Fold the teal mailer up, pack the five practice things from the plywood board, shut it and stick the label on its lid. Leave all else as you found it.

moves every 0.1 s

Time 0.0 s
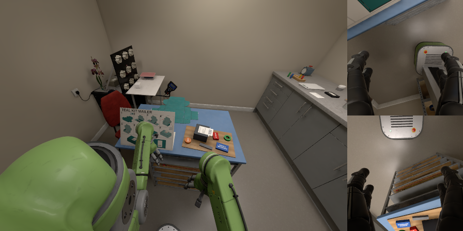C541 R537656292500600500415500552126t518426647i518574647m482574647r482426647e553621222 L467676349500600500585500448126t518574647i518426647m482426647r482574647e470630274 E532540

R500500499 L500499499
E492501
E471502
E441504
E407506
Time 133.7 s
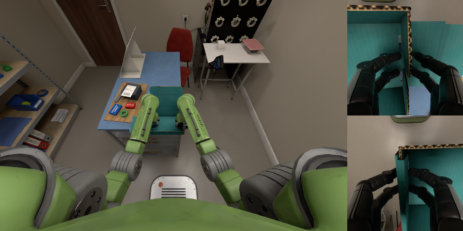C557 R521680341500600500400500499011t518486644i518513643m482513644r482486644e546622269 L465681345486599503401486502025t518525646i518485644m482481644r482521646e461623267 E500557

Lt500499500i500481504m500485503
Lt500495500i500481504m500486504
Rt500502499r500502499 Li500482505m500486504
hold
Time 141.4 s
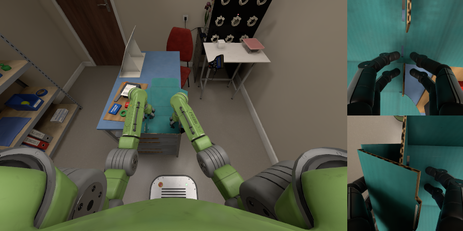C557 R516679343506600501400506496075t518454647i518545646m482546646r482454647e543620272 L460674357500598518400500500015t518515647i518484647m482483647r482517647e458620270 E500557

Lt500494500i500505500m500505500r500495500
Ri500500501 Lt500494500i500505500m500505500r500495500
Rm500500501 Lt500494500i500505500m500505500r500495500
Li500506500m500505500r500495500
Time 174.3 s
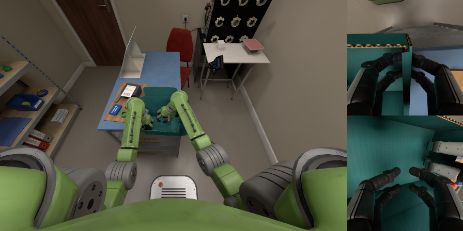C557 R485671348457590507410458493015t519485647i518515647m482515647r482485647e542620273 L460680340503600507401502511002t519509644i518491643m482492643r482510644e457626259 E500557

R500522499 L504501499500500512500
R501518498 L503501498500501508500
R501514499 L502501498500501505500m500533478
R501510499
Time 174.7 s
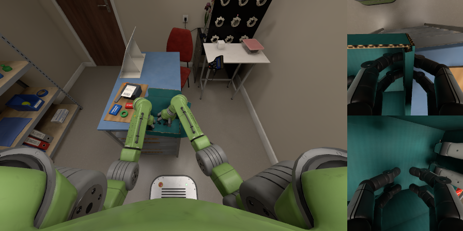C557 R485679348457590507410458493015t519485647i518515647m482515647r482485647e542622273 L461681340492600506401492512002t519509644i518491643m482492643r482511644e458626259 E500557

R500509499 L501500500500500501500
R500505499
hold
hold
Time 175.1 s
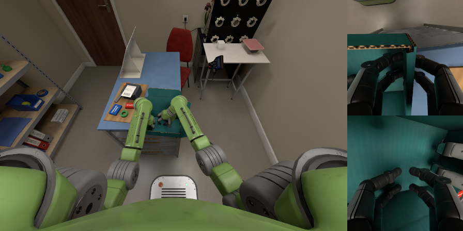C557 R485680349458590507410458493012t519487646i518515647m482515647r482485647e542623273 L461682340492600506401492512002t519509645i518491643m482492643r482511645e458626260 E500557

L500497499501500495500t500475485i500535476m500532479r500459468
Rt500497501 L499497499501500490500t500480489i500529483m500526485r500465476
R500502498500500500500t499496501 L498497499501500486500t500486493i500521489m500518491r500473483
Rt499496502 L498497499502500486500t500491496i500515494m500511495r500479488
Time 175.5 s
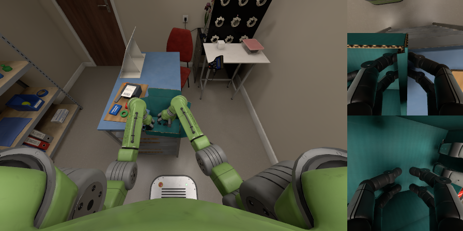C557 R485680349458590506409458493012t518487645i518515647m482515647r482485647e542623273 L461681340507600507401506511003t519510645i518490644m482491644r482510645e457626259 E500557

Rt499495502 L498497499502500486500t500494498i500512496m500508497r500483491
R499500498500501500500 L498497498502501486500t500496499i500509497m500506498r500486493
R497491496500504500500t500494502 L498497499501501486500t500498499i500508497m500505498r500488494
R494480494500507501500 L499498499501500487500t500499499i500507497m500504498r500490495
